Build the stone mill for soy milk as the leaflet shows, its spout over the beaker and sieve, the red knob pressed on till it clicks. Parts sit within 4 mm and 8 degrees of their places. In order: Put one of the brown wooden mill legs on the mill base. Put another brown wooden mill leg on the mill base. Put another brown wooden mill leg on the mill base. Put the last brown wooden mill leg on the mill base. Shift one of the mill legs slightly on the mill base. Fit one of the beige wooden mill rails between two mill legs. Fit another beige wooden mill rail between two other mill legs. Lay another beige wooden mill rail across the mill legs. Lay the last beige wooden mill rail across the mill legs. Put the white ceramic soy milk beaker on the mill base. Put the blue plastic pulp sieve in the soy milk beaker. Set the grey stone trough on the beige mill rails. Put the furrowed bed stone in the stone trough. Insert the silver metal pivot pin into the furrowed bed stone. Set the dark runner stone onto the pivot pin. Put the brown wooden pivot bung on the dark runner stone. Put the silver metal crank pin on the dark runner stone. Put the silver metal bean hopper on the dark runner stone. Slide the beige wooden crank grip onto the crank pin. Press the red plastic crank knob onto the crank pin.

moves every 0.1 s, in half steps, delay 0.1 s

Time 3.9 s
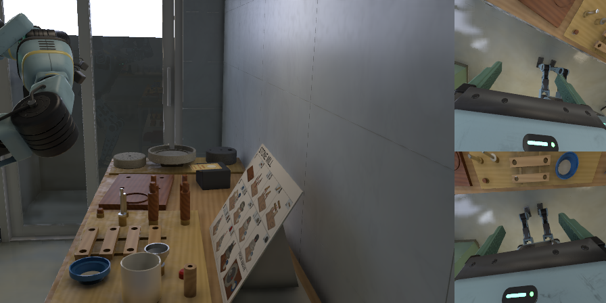C514 R389560523500600501528501404110e414542459 L364560618500600500529500404110e289518634

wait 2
L499500502
L496500504498498499500
L494498508498496499500
L490498511499494497500
L489498512499494497500e481506502
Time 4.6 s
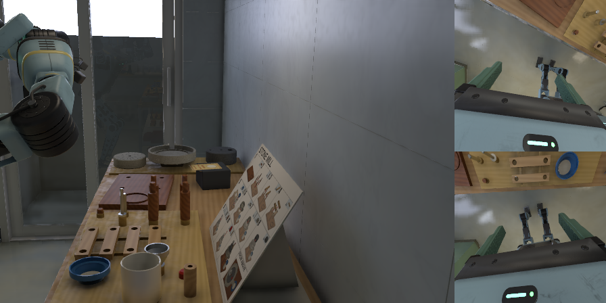C514 R390560523500600501528501404110e414542459 L363560619501600499530499405110e288519635

L486498515497492496500e478508500
L483498516496492496500e476512503
L482500518496490496500e474518507
L481500520496490496500e474520507
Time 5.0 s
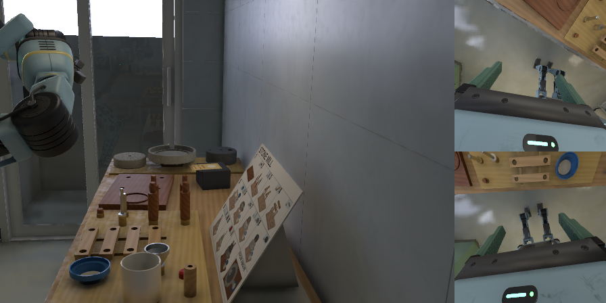C514 R390560523500600501528501404110e414542459 L360560622504600497536496407110e284522636

L478502520495490497500e472524506
L478504520493490496500e471526508
L479506519492488494500e470532510
L479506519492488494500e472536511
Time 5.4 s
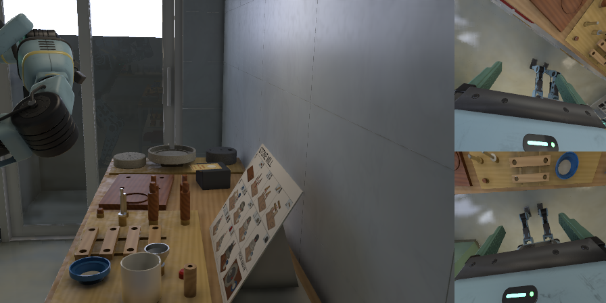C514 R390560523500600501528501404110e414542459 L356560626507600493543491410110e278527637

L480510517491490495500e475538510
L481512515489490495500e477540511
L482514513489492495500e478542512
L486516511488494496500
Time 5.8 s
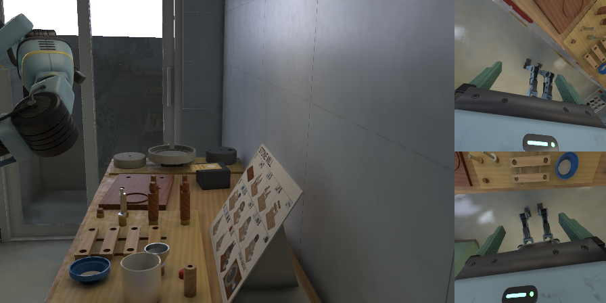C514 R390560523500600501528501404110e414542459 L351562630513598487550482415110e272536640

L490518506488494496500
L494518504487496495500e495550513
L498518499487498495500e501554516
L504518497488498496500e510548516
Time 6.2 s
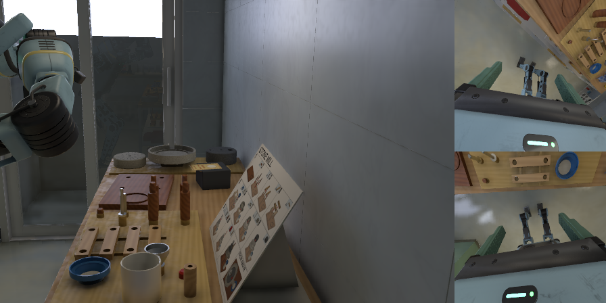C514 R390560523500600501528501404110e414542459 L349566632517596478552472419110e269546642

L508516493490500497500e512544515
L510516489490504497500e517546515
L514514485492506498500e526540515
L500500500500500500500e500500500
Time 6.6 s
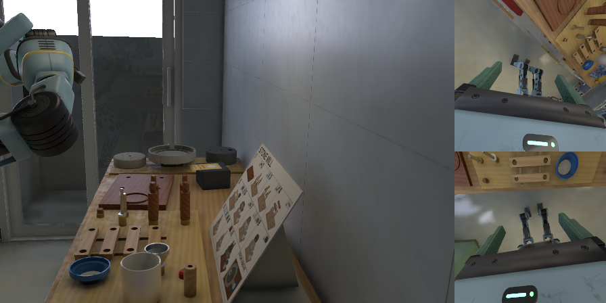C514 R390560523500600501528501404110e414542459 L350570631520593470551464422110e272556646

hold
hold
hold
hold
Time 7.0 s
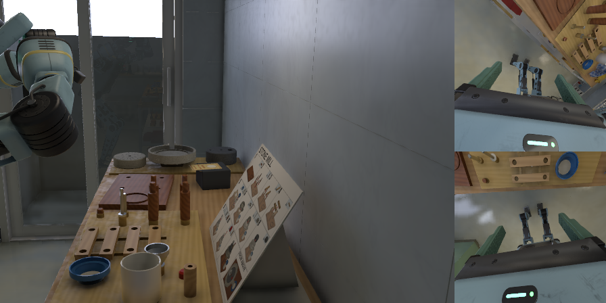C514 R389560523500600501528501404110e414542459 L350570630520593470551464422110e272556646

R501500498
R504502488e499490479
R509504473e498482459
R518508446e497476422
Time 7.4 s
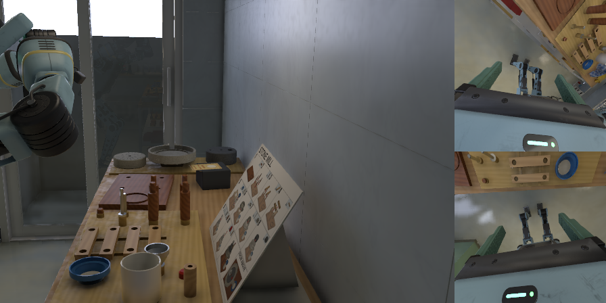C514 R390560522500600501528501404110e414541458 L350570631520593470551464422110e272556646

R526512421e490470392
R530516405e478468375
R532516397e470478373
R533516396499500502500e473504381
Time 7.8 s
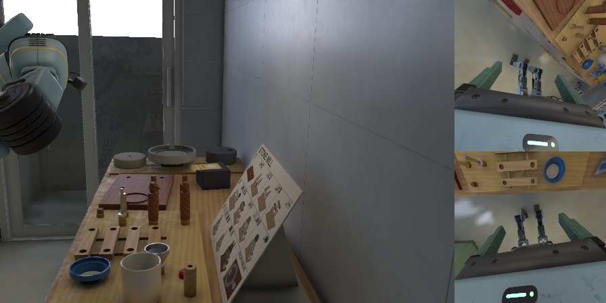C514 R395563507501600501528501404110e412535437 L350570630520593470551464422110e272556646

R533518396e477530394
R535518396e475540402
R535516396e468542403
R533516396e460540410
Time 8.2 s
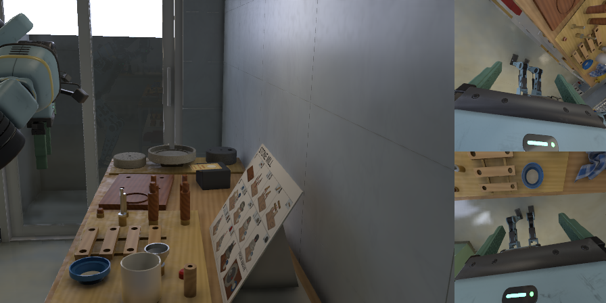C514 R402567484500600501528501404110e406540412 L350570631520593470551464422110e272556646

R534518398e457542417
R533516404497498501500e457540426
R528514413e457530440
R520510438498500499500e466522456
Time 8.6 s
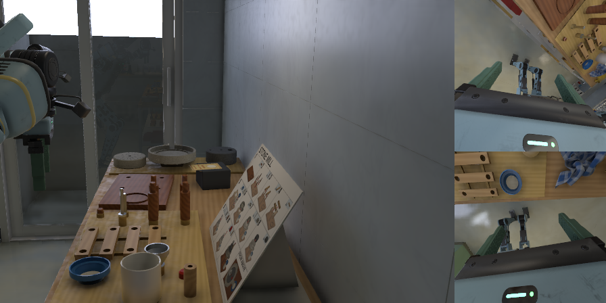C514 R409571462500600501529501404110e397549394 L350570630520593470551464422110e272556646

R512506463
R506502483
hold
hold
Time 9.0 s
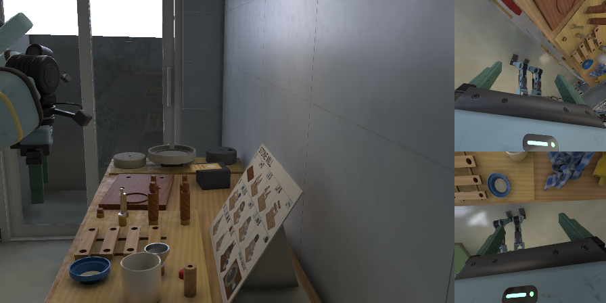C514 R412572453500600500529500404110e392552387 L350570631520593470551464422110e272556646

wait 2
L501502498
L502504496
L502506496497502501500e507510504
L505508494e514518507
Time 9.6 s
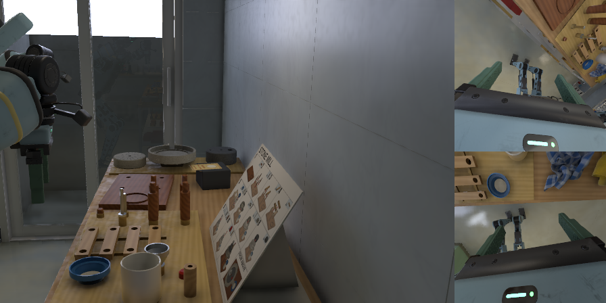C514 R412572453500600500529500404110e392552387 L350570630520593470551464422110e272556646

L509510491496502500500e514518507
L508510488496504500500e514518507
L510510485497506501500e521520508
L514512482499506502500e524518510
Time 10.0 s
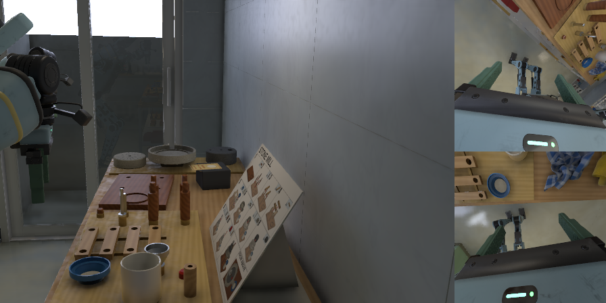C514 R412572453500600500529500404110e392552387 L352572628519592467550462422110e274560647

L516512481499508502500e528518512
L518510478499508502500
L520508474499508502500
Re499500502 L520506470501510503500e540510509
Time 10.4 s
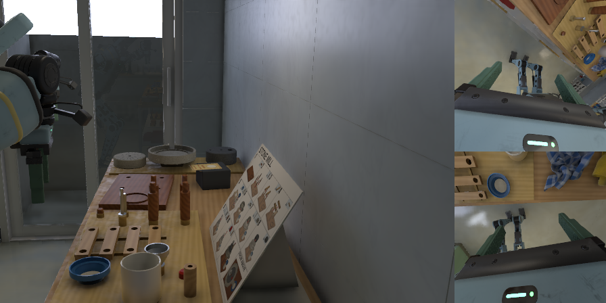C514 R412572453500600500529500404110e392552387 L355575624516592465546462420110e281563649

Re499500502 L520504470505512503500e543502508
Re499500502 L522502471507512504500e544496507
Re498502499 L520500470509512505500e546492506
R500500500 L518496469512512504500e545486500
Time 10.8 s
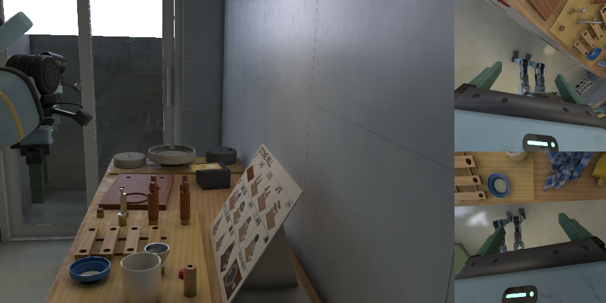C514 R412572453500600500529500404110e392552387 L359576618511594466540465415110e290564651

L517494471513510505500e542482501
L515494474513508505500e541476498
L514492478516508504500e535472498
L510490480517508502500e531470496
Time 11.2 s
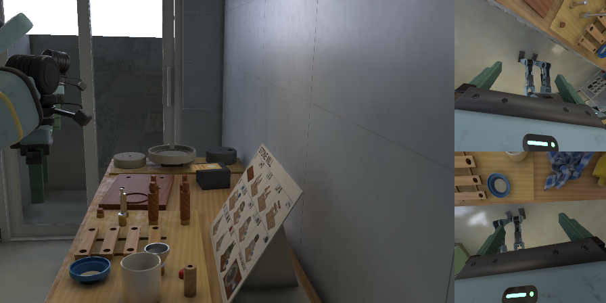C514 R412572453500600500529500404110e392552387 L363575612505597474534474410110e300560651

L508490484517506502500e528468494
L506490488516504504500e524462492
L505490489516504504500e519466494
L505490491515502501500e518468491
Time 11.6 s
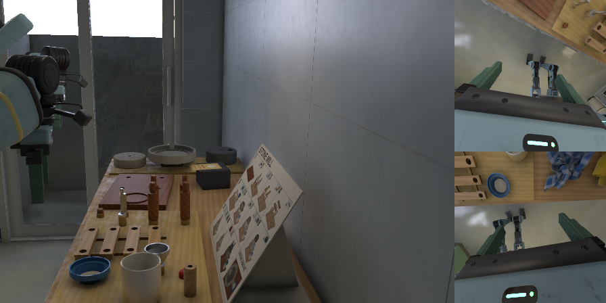C514 R412572453500600500529500404110e392552387 L365573608502599487530487406110e306553650

L501492494513502500500e513474491
L500492496511502501500e508476493
L501494498508500502500e507482495
L501496498506500501500e507486495
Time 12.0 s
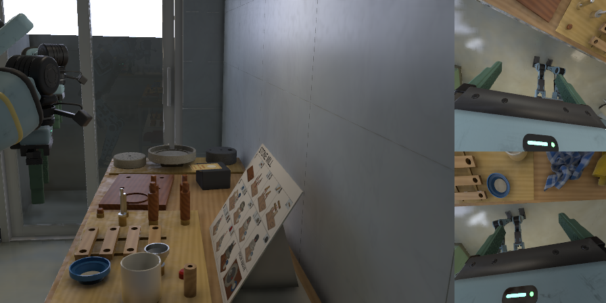C514 R412572453500600500529500404110e392552387 L366571606501600497529497404110e308547648

L500498500504500500500
hold
hold
hold
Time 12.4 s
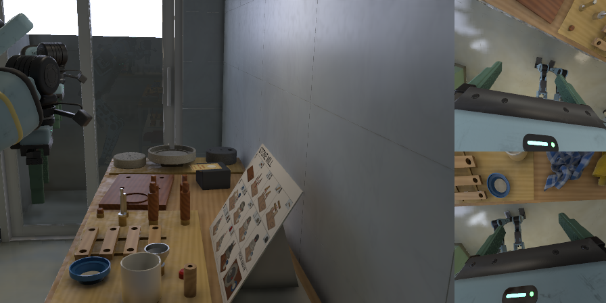C514 R412572453500600500529500404110e392552387 L366570606500600500529500404110e309545648

B501501499
B505506495
B512513490
B519520485
B524525481
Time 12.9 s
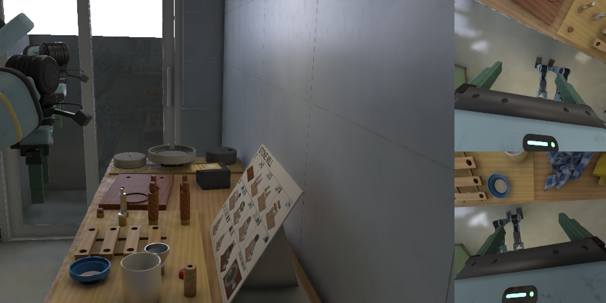C514 R413572454500600500528500404110e392552389 L368570607500600500527500404110e313545651

B527529477
B530532475
B531533474
B530532474
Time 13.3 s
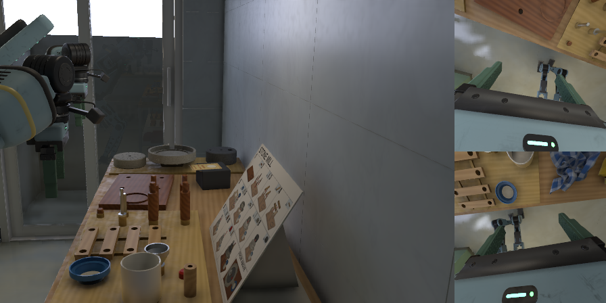C514 R417572462500600500521500402110e392552398 L383570618500600500521500402110e330545664

B529530476
B525526479
B520521483
B513514488
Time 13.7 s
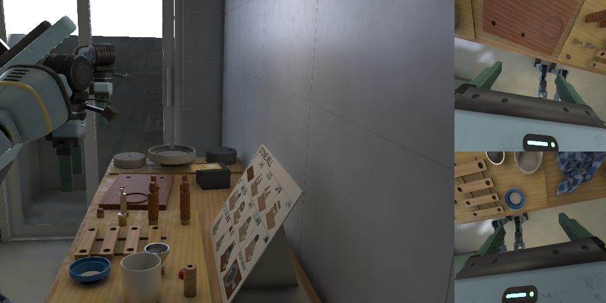C514 R423572470500600500514500401110e392552408 L400570628500600500514500401110e350545678

B507508494
hold
hold
hold
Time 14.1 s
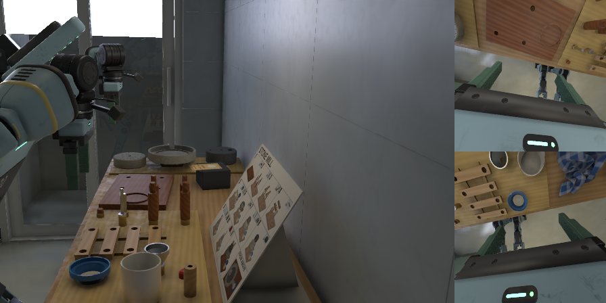C514 R424572472500600500512500401110e393552411 L405570631500600500512500401110e357545682

hold
hold
L507504492500500500460
L517510480500500500460
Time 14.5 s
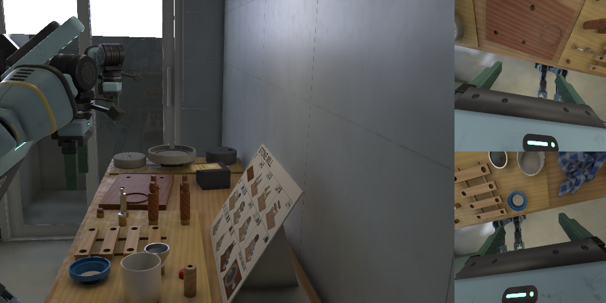C514 R424572472500600500512500401110e393552411 L405570631500600500512500401110e357545682

L531520461500500500460
L543530446500500500460
L556536433500500500470
L560540426e573484457
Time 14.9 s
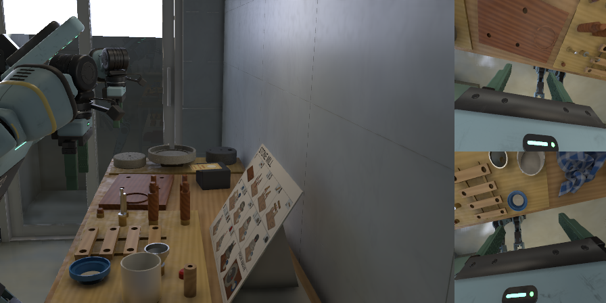C514 R424572472500600500512500401110e393552411 L411574623500600500512500401066e364544678

L563540423e573486453
L563540423e572490449
L562540425498502499500
L562540425
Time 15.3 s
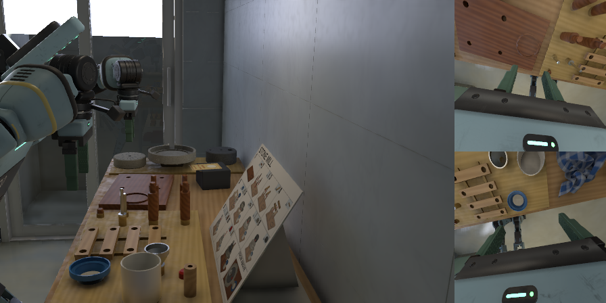C514 R424572472500600500512500401110e393552411 L425583607500600501512501401050e381541668

L563540423
L562538425
L556538431e553506435
L549536442
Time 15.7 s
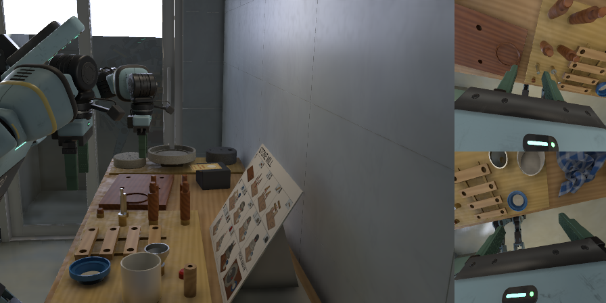C514 R424572472500600500512500401110e393552411 L438592591499600500511500401050e396542654

L532532462
L513526483
L503514497
L500504500
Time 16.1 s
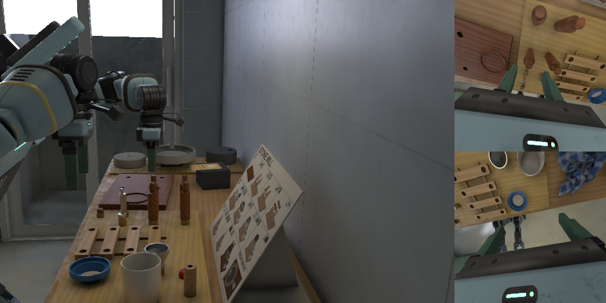C514 R424572472500600500512500401110e393552411 L446599582499600500511500401050e403545645

hold
hold
L503508505
L502520507
L502534507
